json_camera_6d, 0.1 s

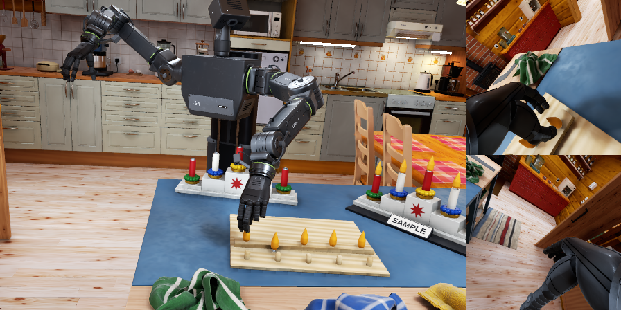R -490 -252 1335, -7 96 27, -42 22 -88, 81, tips 13 -10 103, 18 89 104, 3 90 105, -11 90 102, -24 88 86. L 35 165 979, -6 96 27, 31 -23 92, 29, tips 13 -19 104, 20 -60 105, 5 -61 105, -8 -34 55, -18 -33 50. Base. Camera 480, 7 -96 -26
{"right": {"position": [-0.490, -0.252, 1.335], "rotation": [0.905, 0.171, -0.389, -0.420, 0.215, -0.882], "gripper": 0.081, "thumb": [0.013, -0.010, 0.103], "index": [0.018, 0.089, 0.104], "middle": [0.003, 0.090, 0.105], "ring": [-0.011, 0.090, 0.102], "little": [-0.024, 0.088, 0.086]}, "left": {"position": [0.035, 0.165, 0.979], "rotation": [-0.949, -0.142, 0.283, 0.310, -0.234, 0.922], "gripper": 0.029, "thumb": [0.013, -0.019, 0.104], "index": [0.020, -0.060, 0.105], "middle": [0.005, -0.061, 0.105], "ring": [-0.008, -0.034, 0.055], "little": [-0.018, -0.033, 0.050]}, "base": [0.000, 0.000, 0.000]}

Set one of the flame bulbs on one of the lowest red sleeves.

{"right": {"position": [-0.490, -0.252, 1.335], "rotation": [0.905, 0.171, -0.389, -0.420, 0.214, -0.882], "gripper": 0.081, "thumb": [0.013, -0.010, 0.103], "index": [0.018, 0.089, 0.104], "middle": [0.003, 0.090, 0.105], "ring": [-0.011, 0.090, 0.102], "little": [-0.024, 0.088, 0.086]}, "left": {"position": [0.033, 0.188, 0.985], "rotation": [-0.949, -0.141, 0.283, 0.309, -0.233, 0.922], "gripper": 0.029, "thumb": [0.013, -0.018, 0.104], "index": [0.020, -0.061, 0.105], "middle": [0.005, -0.061, 0.105], "ring": [-0.008, -0.034, 0.056], "little": [-0.017, -0.033, 0.050]}, "base": [0.000, 0.000, 0.000]}
